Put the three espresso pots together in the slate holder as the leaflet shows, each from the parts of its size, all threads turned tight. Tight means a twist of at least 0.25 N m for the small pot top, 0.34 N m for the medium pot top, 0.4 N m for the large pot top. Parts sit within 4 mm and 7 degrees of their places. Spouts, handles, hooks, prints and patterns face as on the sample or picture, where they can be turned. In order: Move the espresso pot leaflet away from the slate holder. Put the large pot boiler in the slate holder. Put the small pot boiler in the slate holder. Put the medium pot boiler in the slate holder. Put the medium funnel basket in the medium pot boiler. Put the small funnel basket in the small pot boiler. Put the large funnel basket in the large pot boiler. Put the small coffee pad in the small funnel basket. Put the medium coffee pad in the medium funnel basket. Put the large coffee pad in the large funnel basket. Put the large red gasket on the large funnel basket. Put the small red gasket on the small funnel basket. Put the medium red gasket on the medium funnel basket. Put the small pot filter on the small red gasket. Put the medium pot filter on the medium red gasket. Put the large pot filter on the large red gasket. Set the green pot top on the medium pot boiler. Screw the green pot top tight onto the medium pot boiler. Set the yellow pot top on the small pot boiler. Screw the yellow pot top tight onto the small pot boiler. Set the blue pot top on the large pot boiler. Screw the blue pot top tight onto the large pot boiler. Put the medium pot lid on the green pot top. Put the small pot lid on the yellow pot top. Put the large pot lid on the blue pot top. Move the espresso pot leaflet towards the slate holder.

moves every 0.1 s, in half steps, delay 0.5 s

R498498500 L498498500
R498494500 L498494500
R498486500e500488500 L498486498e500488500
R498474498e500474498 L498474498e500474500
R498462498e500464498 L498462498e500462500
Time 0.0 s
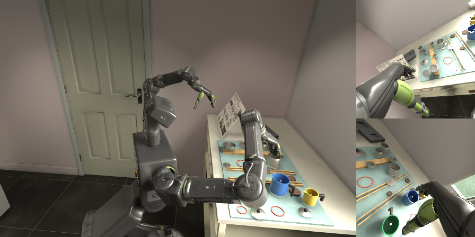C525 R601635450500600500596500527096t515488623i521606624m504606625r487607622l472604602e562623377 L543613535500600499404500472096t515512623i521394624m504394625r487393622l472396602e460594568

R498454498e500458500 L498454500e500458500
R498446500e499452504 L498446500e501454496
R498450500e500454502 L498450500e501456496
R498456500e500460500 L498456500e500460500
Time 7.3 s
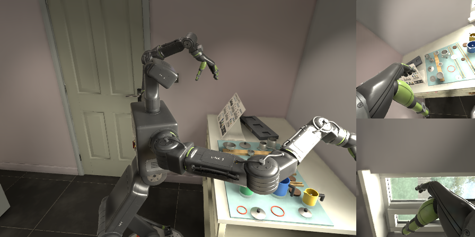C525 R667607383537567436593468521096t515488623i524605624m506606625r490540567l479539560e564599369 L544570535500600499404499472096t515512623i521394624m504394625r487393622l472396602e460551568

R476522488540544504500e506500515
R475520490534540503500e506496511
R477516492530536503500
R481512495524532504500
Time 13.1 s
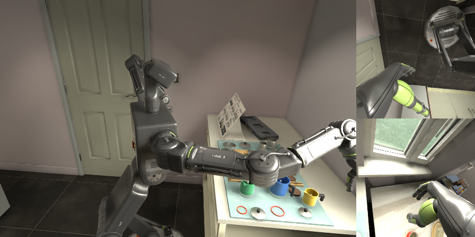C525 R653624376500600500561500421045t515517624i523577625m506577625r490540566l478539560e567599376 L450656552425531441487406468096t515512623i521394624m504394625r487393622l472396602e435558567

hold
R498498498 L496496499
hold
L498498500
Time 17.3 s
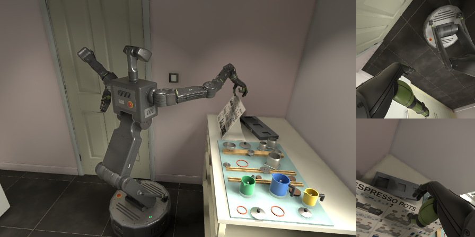C525 R621625629500600500597501476045t515517624i523577625m506577625r490540566l478539560e554599576 L352656640479530407510406468096t515512623i521394624m504394625r487393622l472396602e331558644

hold
R499508484t500510500i500491500m500491500
R500520476500498500500t500512500i500488500m500488500
R501532480t500508500i500492500m500492500
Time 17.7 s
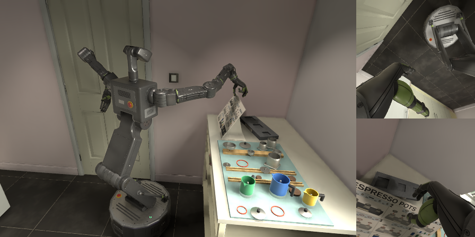C525 R621624630500600500597500476045t515517624i523577625m506577625r490540566l478539560e553599576 L352656641479530407510406468096t515512623i521394624m504394625r487393622l472396602e331558644

R499538490t500505499i500498499m500499499r500500499
R499538496t500502500i500496500m500496500r499500500
R499532499t500502500
R499518499t500502500m500501500
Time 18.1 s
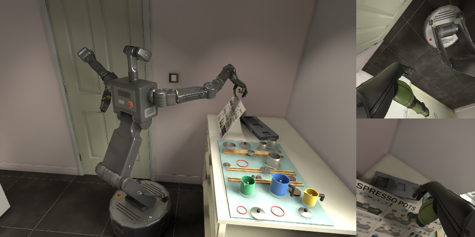C525 R621627627500600500597500477030t515524624i524569625m506570625r490540566l478539560e554601573 L352656640479530407510406468096t515512623i521394624m504394625r487393622l472396602e331558644

Rt500503500i500495500m500504500
Rt500503500i500495500
Rt500503500i500495500r501500500
Rt500503500i500495500
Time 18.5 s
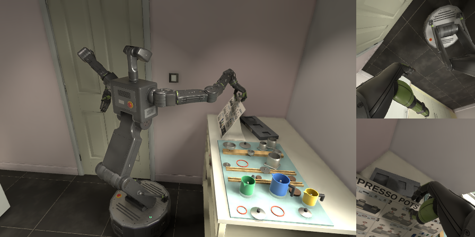C525 R621635626500600500597500477020t515529624i524564625m506564625r490540566l478539560e555605570 L352656640479530407510406468096t515512623i521394624m504394625r487393622l472396602e331558644

Rt499503500i500495500
Rt499503500i500500499
Rt500503500
Rt500503500i500502500
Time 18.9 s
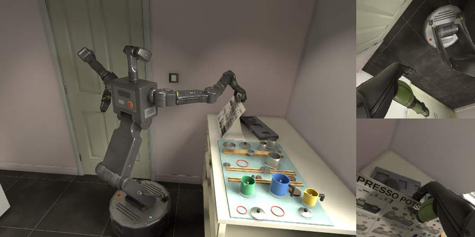C525 R621636626500600500597500477016t516532624i524559626m506568625r490540566l478539560e555606569 L352656640479530407510406468096t515512623i521394624m504394625r487393622l472396602e331558644

Rt500503500
Rt500503499i499498500m500498500
R496496498t501512496i499493498m500493498r500500497l501500498
R489492500500504500500t502519492i498489496m500489496
